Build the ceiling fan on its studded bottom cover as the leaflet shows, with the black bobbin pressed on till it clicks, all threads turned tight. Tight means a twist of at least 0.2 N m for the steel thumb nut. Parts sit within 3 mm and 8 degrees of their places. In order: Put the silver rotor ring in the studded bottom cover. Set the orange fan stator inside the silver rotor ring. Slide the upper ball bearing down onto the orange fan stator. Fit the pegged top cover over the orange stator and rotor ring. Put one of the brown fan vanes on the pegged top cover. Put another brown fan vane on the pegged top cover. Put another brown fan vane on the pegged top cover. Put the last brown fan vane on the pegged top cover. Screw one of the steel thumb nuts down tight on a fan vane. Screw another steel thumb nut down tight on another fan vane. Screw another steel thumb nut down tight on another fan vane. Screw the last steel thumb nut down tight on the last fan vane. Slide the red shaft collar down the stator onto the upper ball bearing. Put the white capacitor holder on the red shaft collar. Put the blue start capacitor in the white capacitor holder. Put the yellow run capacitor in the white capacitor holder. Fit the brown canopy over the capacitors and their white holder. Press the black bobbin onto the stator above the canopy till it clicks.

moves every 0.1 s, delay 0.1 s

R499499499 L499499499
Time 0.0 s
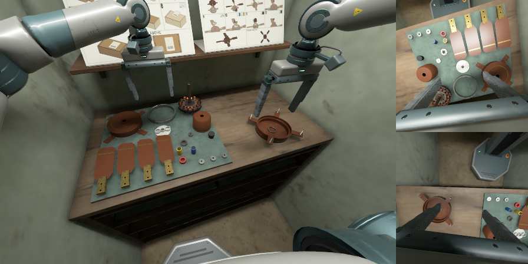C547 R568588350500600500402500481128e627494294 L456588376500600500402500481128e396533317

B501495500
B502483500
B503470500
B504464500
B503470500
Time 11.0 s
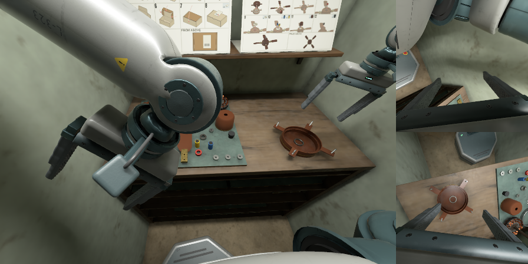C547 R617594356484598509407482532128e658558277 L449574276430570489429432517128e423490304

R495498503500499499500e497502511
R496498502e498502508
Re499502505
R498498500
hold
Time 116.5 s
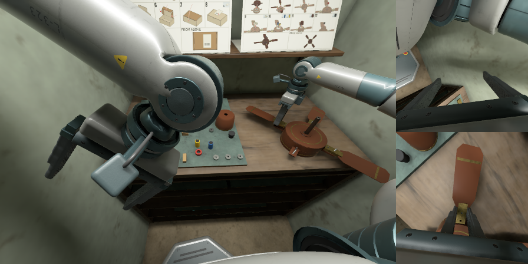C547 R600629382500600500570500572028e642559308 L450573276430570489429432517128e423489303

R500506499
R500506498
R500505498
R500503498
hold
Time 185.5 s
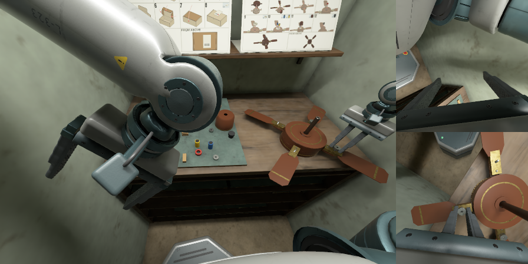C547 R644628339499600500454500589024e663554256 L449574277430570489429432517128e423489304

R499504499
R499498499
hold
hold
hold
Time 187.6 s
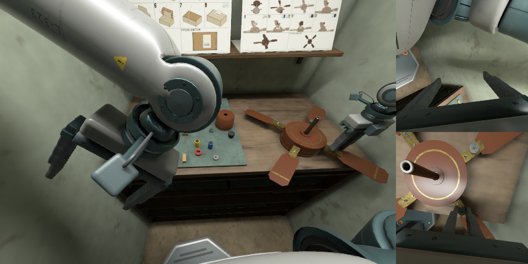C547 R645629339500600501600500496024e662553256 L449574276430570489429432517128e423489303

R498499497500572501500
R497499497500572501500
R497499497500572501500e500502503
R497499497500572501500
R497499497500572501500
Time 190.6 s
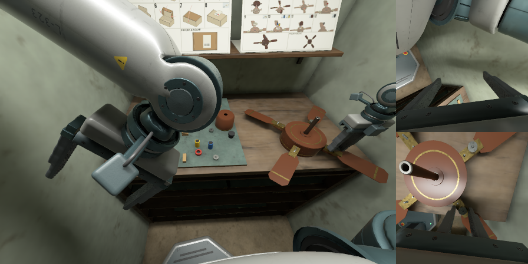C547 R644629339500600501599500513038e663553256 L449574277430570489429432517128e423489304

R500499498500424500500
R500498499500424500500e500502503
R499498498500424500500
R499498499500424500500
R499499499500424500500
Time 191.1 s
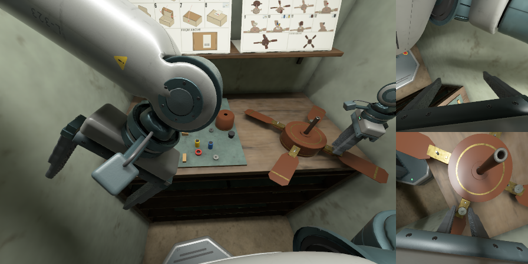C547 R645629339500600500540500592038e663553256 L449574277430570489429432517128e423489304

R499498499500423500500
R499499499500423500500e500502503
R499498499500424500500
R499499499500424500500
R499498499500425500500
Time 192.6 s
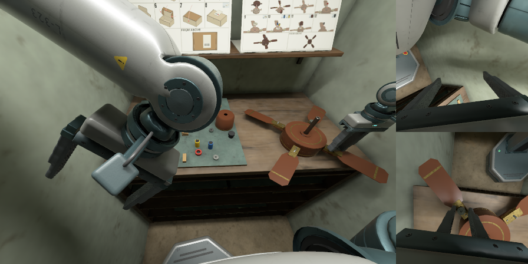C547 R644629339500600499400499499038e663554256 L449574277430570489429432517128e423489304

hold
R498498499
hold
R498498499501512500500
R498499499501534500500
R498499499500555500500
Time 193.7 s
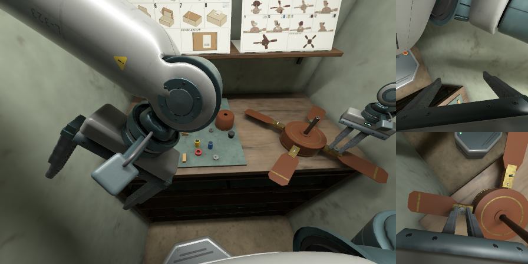C547 R644629339500600500435500576023e663553256 L449574277430570489429432517128e423489304

R499499499500577500500
R499499499500576500500
R499499499500576500500
R499499499500576500500
R499499498500577500500
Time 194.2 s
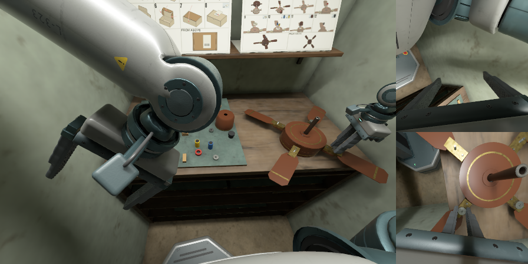C547 R645629339500600500523500597023e663553256 L449574277430570489429432517128e423489304

R499499498500577500500
R499499498500577500500e500502502
R499499498500576500500
R499499498500576500500
R498499498500576500500
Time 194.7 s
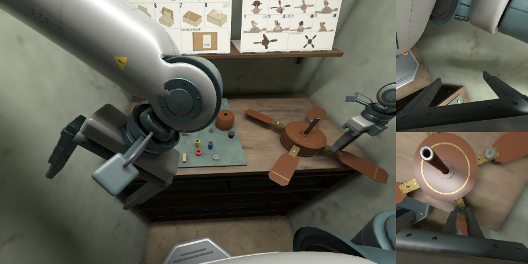C547 R645629339500600500598500520023e663553256 L449574276430570489429432517128e423489303

R498499498500576500500
R498499498500577500500
R498499498500577500500e501504502
R498499498500577500500
R498499498500576500500
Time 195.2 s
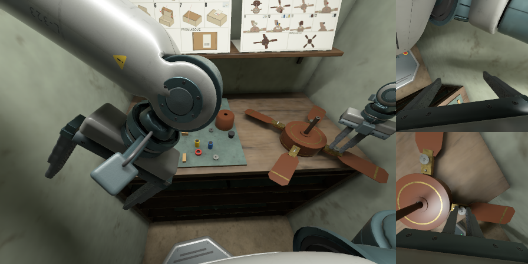C547 R645629339501600500567500426023e662553256 L449573276430570489429432517128e422489303

R498499498500576500500
R498499498500576500500
R498499498500576500500
R498499498500572500500
R498499498500565500500
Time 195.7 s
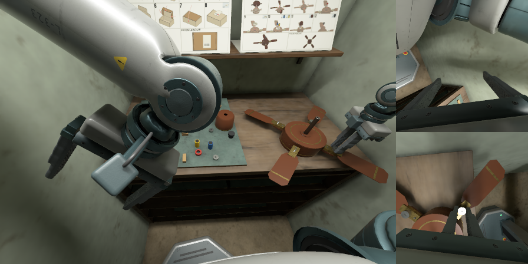C547 R645629339501600499470500404023e662553256 L449574276430570489429432517128e423489304

R498499499500550500515
hold
R498499499501514500500
hold
R500498499500489500500
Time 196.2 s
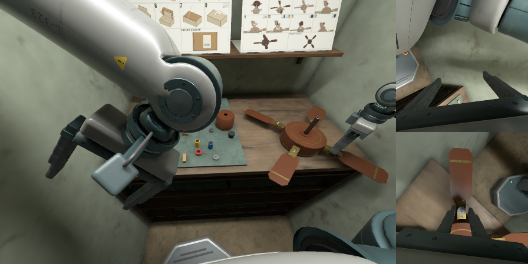C547 R644629339500600499420500439038e663553256 L449574277430570489429432517128e423489304

R500498499500466500500e500503503
R500498499500444500500
R499499499500431500500
R499499498500426500500
R499499499500425500500e501504501
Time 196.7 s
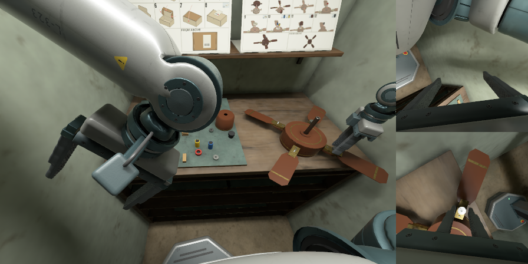C547 R645629339500600499454500411038e663553256 L449574277430570489429432517128e423489304

R499498499500424500500
R499498499500424500500
R499498499500424500500
R499499499500424500500
R499499499501424500500
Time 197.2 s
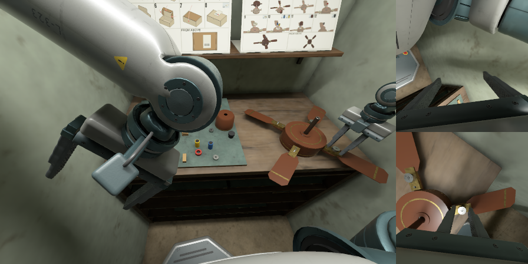C547 R644629339500600499552499415038e663554256 L449574277430570489429432517128e423489304

R499498499501423500500
R500498499500423500500
R500498499500424500500e500501502
R500499499500424500500
R499499499500424500500
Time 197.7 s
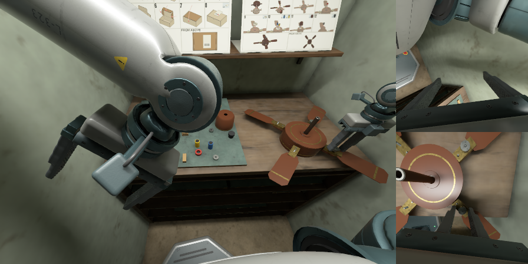C547 R645629339501600500600499502038e663553256 L449574277430570489429432517128e423489304

R499498499500424500500
R499498498500424500500e500502502
R499498498500424500500
R499499498500424500500
R499498499500424500500
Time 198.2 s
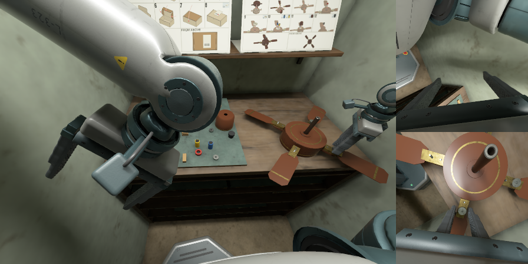C547 R644629339500600500550500587038e663553256 L449574277430570489429432517128e423489304

R499499499500424500500
R499498499500423500500e500502504
R499499499500423500500
R499498499500423500500
R499499499500424500500
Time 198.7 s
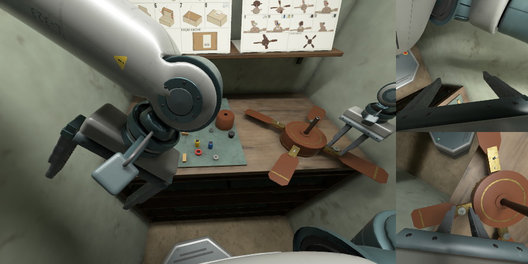C547 R644629339499600500451500587038e663553256 L449574277430570489429432517128e423489304

R499499499500428500500
R499499499500436500500e500503503
R499498499500451500500
R499498499500470500500
R500498499
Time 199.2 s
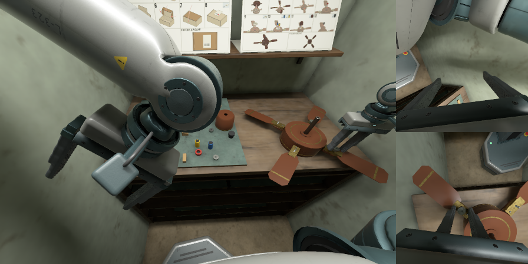C547 R644629339499600500401499512038e663553256 L449573277430570489429432517128e423489304

hold
hold
hold
R499499499500500499462
hold
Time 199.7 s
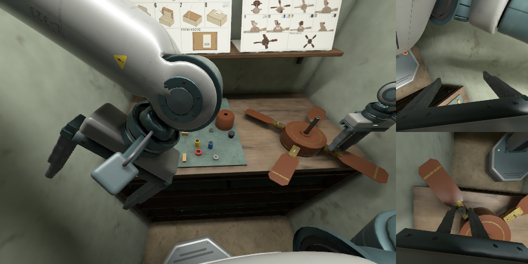C547 R645628339499600499400499500038e663553256 L449573277430570489429432517128e423489303

hold
hold
R498499499500504500500
R498499499500523500500
R498499499500545500500
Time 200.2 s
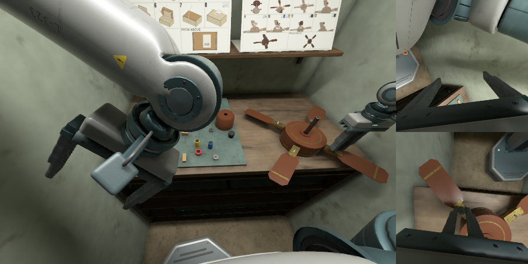C547 R645628339500600499400500502024e662553256 L449573277430570489429432517128e422489304

R498499499500564500500
R498499499500572500500
R498499499500576500500
R499499499500576500500e501503500
R499499499500577500500
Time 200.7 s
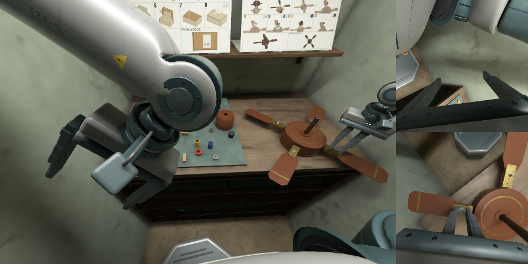C547 R644628339499600500435500576024e662553256 L449573277430570489429432517128e422489304

R499499499500577500500
R499499499500577500500
R499499499500576500500
R499499499500576500500
R499499499500576500500
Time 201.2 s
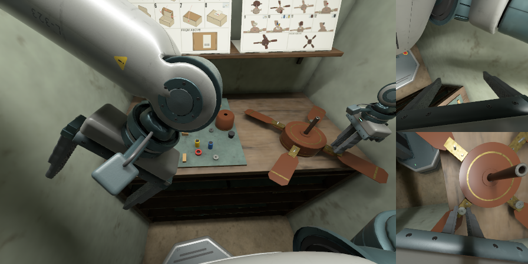C547 R645629339499600501533499594024e663553256 L449574277430570489429432517128e423489304

R499499499499576500500e500502504
R499499498499577500500
R499499498500577500500
R499499498500577500500
R498499498500576500500
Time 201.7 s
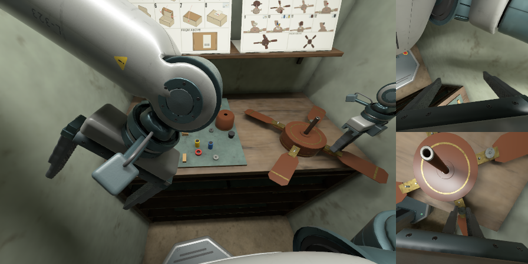C547 R645629339500600500598500520024e663553256 L449574277430570489429432517128e423489304

R498499498500576500500e500502503
R498499498500576500500
R498499498500576500500
R498499498500576500500
R498499498500576500500e500502503
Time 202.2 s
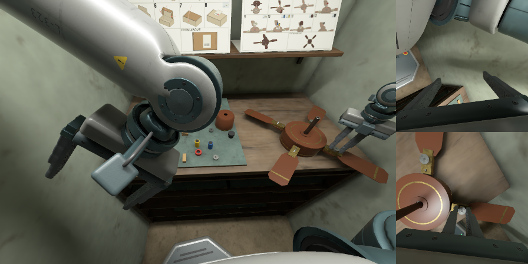C547 R645629339501600500567500426024e662553256 L449574276430570489429432517128e423489303

R498499498500576500500
R498499498500576500500
R498499498500576500500
R498499498500575500500
R498499499500569500500e501504502
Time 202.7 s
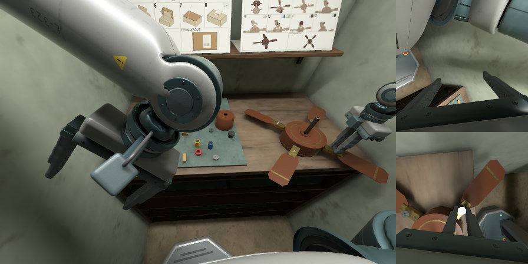C547 R645629339500600500471500404024e662553256 L449573276430570489429432517128e422489303

R498499499500559500515
R498499499500540500500
hold
hold
R500499499500499500500
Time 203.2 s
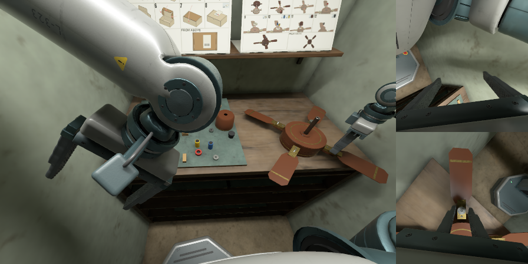C547 R644629339500600499420500440039e663554256 L449574277430570489429432517128e423489304

R500499499500478500500
R499498499500455500500
R499498499500436500500
R499498499500427500500
R499499499500425500500
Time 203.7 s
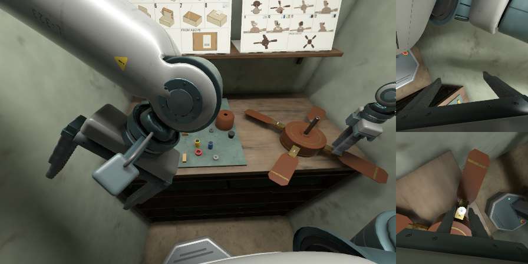C547 R644629339500600499454499411039e663554256 L449574277430570489429432517128e423489304

R499499499500424500500
R500498499501424500500
R500498498500424501500e501503499
R500498498500424500500
R499499499500424500500
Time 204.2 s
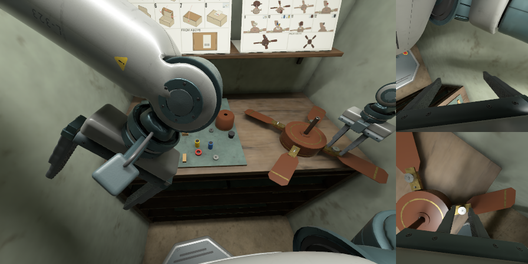C547 R645629339500600500552499415039e663553256 L449574277430570489429432517128e423489304

R499499499500423500500
R499499499500423500500
R499498499500424500500
R499498499500424500500
R499498499500424501500e500501502
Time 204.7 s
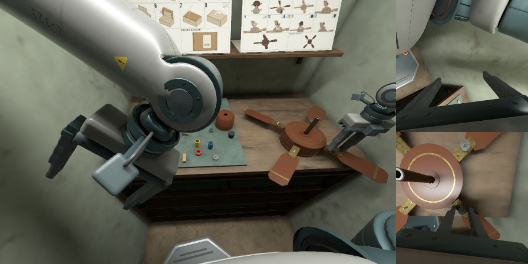C547 R645629339501600500600499502039e663553256 L449574277430570489429432517128e423489304

R499499499500424501500
R499499499500424500500
R499498499500424500500
R499498498500424500500e501504501
R499498498500424500500
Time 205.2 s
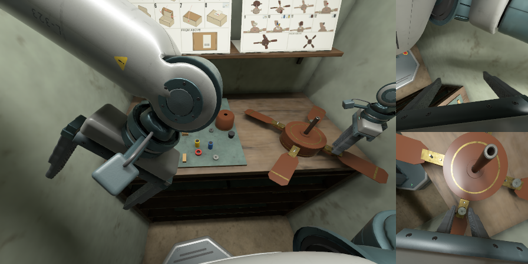C547 R644629339500600500550500587039e663553256 L449574277430570489429432517128e423489304

R499499499500423500500
R499499499500423500500
R499499499500423500500
R499498499500424500500
R499498499500424500500
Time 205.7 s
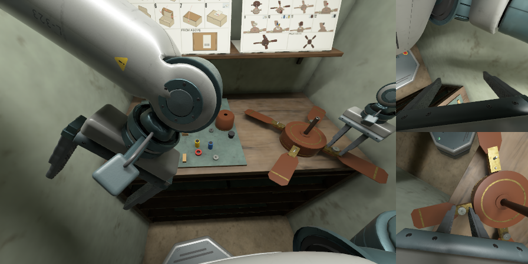C547 R644629339500600500450500587039e663554256 L449574277430570489429432517128e423489304

R500498499500425500500
R500499499500432500500e500502503
R499499499500442500500
R499499499500461500500
R499498499500478500500
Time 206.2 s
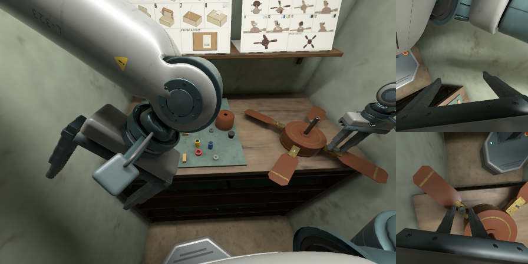C547 R644629339500600500401500512039e663553256 L449574277430570489429432517128e423489304

hold
hold
hold
hold
R499499499500500500462
hold
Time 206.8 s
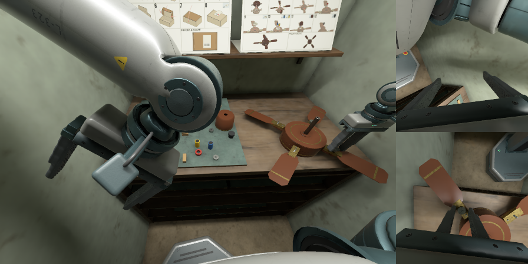C547 R644629339500600499400500500039e663553256 L449574277430570489429432517128e423489304

hold
hold
R499499498500513500500
R499499498500535500500
R499499498500556500500
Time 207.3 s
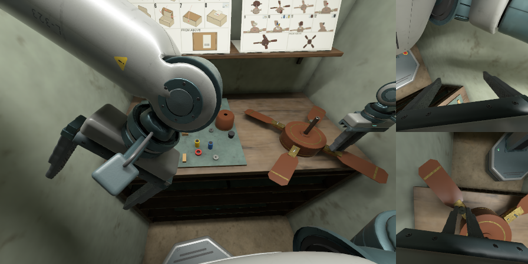C547 R644629339500600499400500505024e663553256 L449574277430570489429432517128e423489304

R499499499500569500500
R498499499500574500500e501504501
R498499499500575500500
R498499499500576500500
R499499499500576500500
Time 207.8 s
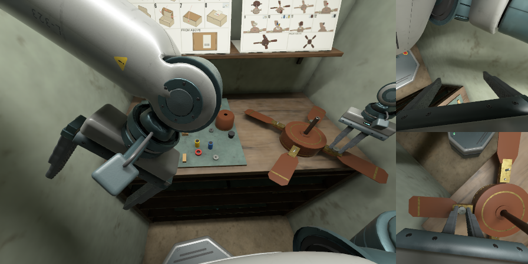C547 R644629339499600500444500583024e663554256 L449574277430570489429432517128e423489304

R499499499500576500500
R499499499500576500500
R499499499500576500500
R499499499500577500500
R499499499500577500500e500502503
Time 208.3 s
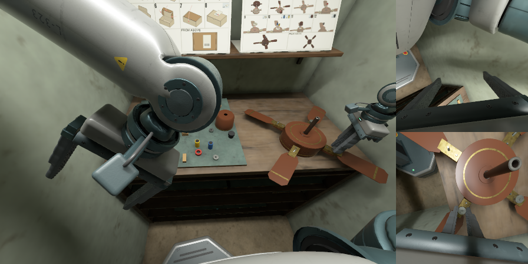C547 R645629339500600501542500591024e663553256 L449574277430570489429432517128e423489304

R499499499500576500500
R499499499500576500500
R499499499500576500500
R499499499500576500500
R499499499500576500500e500502503
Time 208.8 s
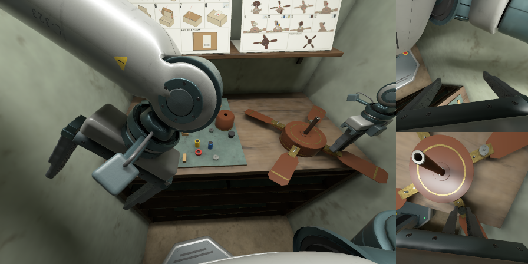C547 R645629339500600500600500510024e663553256 L449574277430570489429432517128e423489304

R499499499500577500500
R499499499500577500500
R499499499500577500500
R499499499500576500500
R499499499500576500500e501504502
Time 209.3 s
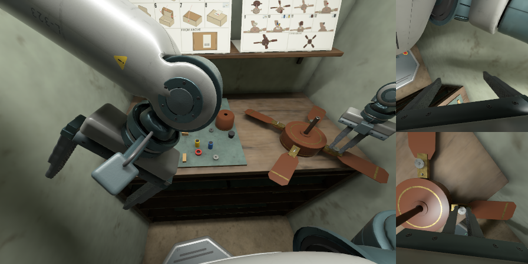C547 R645629339501600500559500419024e663553256 L449573277430570489429432517128e423489304

R499499499500576500500
R499499499500576500500
R499499499500576500500
R499499499500572500500
R499499499500565500500
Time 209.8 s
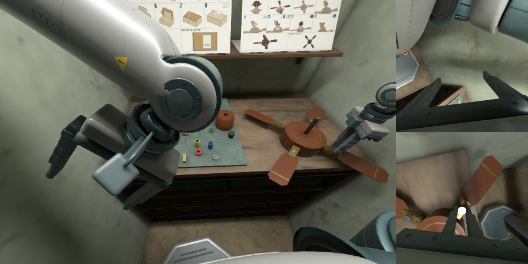C547 R645629339500600499461500408024e663554256 L449574277430570489429432517128e423489304

R499499499500550500514
R499499498500530500500
R499499498500514500500
hold
R499498499500489500500
